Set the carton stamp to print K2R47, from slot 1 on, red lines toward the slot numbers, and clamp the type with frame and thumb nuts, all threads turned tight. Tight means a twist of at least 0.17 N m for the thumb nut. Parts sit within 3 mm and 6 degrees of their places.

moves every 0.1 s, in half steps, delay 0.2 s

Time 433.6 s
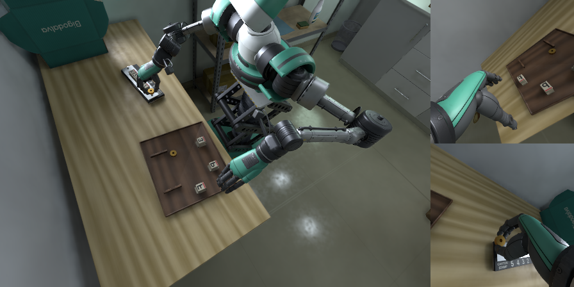C560 R444670414500600500403500477019t515529624i524564625m506564625r490543556l478542551e464657493 L530653311500600500590500544096t515512623i521394624m504394625r487393622l472396602e634624339

B499492493
hold
hold
hold
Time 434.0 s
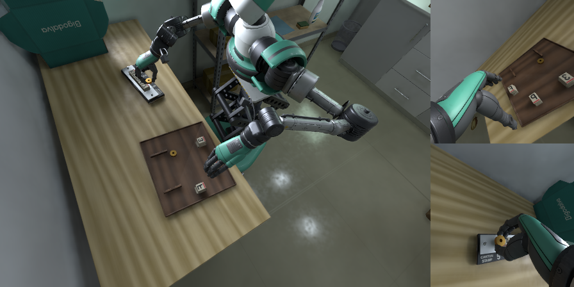C560 R441670425500600500402500481019t515529624i524564625m506564625r490543556l478542551e464657508 L522653320500600499592500540096t515512623i521394624m504394625r487393622l472396602e625624345

hold
hold
hold
hold
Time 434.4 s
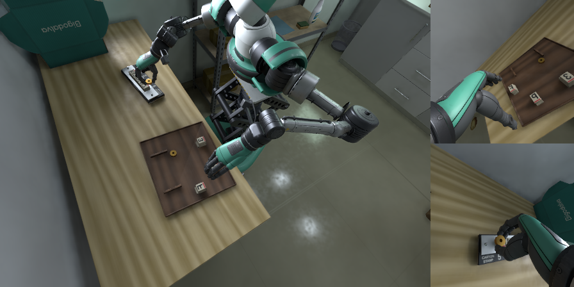C560 R441670425500600500402500481019t515529624i524564625m506564625r490543556l478542551e464657507 L522653319500600500591500540096t515512623i521394624m504394625r487393622l472396602e625624345

R500510497
R502524496
R502536493
R501542492
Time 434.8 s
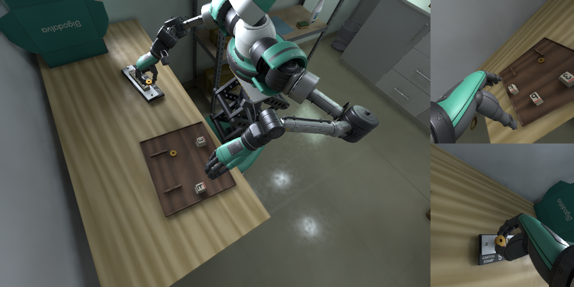C560 R441672424500600500402500481019t515529624i524564625m506564625r490543556l478542551e464657508 L522653319500600500591500540096t515512623i521394624m504394625r487393622l472396602e625624345

R501538492t501517494m500494498
R501528494
R500520497
R500516500
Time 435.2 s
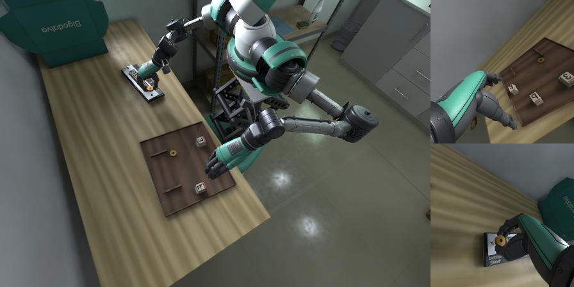C560 R441680422500600500402500481019t514530624i524564625m506564625r490543556l478542551e466660508 L522653319500600500591500540096t515512623i521394624m504394625r487393622l472396602e625624345

R500510500
R500504500
hold
Rt503516495
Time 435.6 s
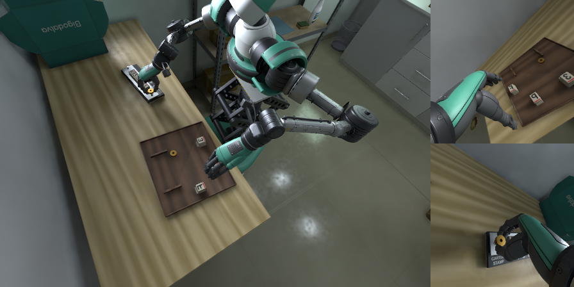C560 R441683422500600500402500481019t514530624i524564625m506565625r490543556l478542551e467662509 L522653319500600500591500540096t515512623i521394624m504394625r487393622l472396602e625624345

hold
hold
hold
R502500499
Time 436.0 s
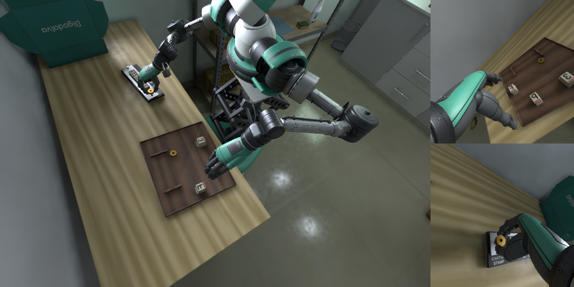C560 R441683422500600500402500481019t514530624i524564625m506565625r490543556l478542551e467662509 L522653319500600500591500540096t515512623i521394624m504394625r487393622l472396602e625624345

R502502499
R502506499
R502508499
R500508500
